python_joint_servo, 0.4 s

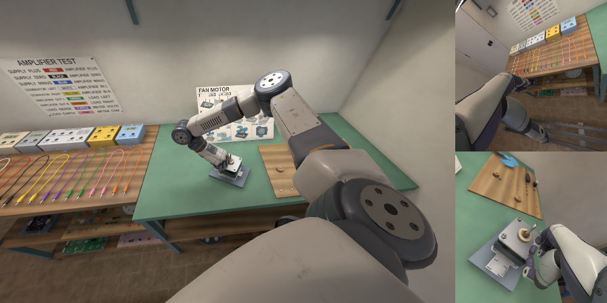R joints 94 33 -119 90 103 -104 -163, 465 -266 83, -4 -10 -99, -78 -62 9, 1, tips 17 33 106, 19 55 108, 6 43 74, -10 40 66, -22 39 60. L joints 93 96 -54 126 94 -90 31, 380 400 386, 0 0 -100, -100 0 0, 96, tips 15 12 123, 21 -106 124, 4 -106 125, -13 -107 122, -28 -104 102. Torso joints 699. Base. Camera 114 -48 611, 55 -40 -73, -59 -81 0
right.servo_j([1.640, 0.571, -2.080, 1.570, 1.794, -1.821, -2.853])
right.gripper.move(0.001)
right.move_thumb(0.017, 0.033, 0.106)
right.move_index(0.019, 0.055, 0.108)
right.move_middle(0.006, 0.043, 0.074)
right.move_ring(-0.010, 0.040, 0.066)
right.move_little(-0.022, 0.039, 0.060)
left.servo_j([1.622, 1.677, -0.940, 2.205, 1.641, -1.566, 0.548])
left.gripper.move(0.096)
left.move_thumb(0.015, 0.012, 0.123)
left.move_index(0.021, -0.106, 0.124)
left.move_middle(0.004, -0.106, 0.125)
left.move_ring(-0.013, -0.107, 0.122)
left.move_little(-0.028, -0.104, 0.102)
torso.move(0.699)
base.move(0.000, 0.000, 0.000)

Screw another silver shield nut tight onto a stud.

right.servo_j([1.603, 0.631, -2.022, 1.459, 1.991, -1.756, -2.505])
right.gripper.move(0.000)
right.move_thumb(0.018, 0.043, 0.102)
right.move_index(0.021, 0.047, 0.103)
right.move_middle(0.006, 0.043, 0.069)
right.move_ring(-0.010, 0.040, 0.061)
right.move_little(-0.020, 0.039, 0.055)
left.servo_j([1.620, 1.679, -0.942, 2.207, 1.640, -1.563, 0.549])
torso.move(0.700)
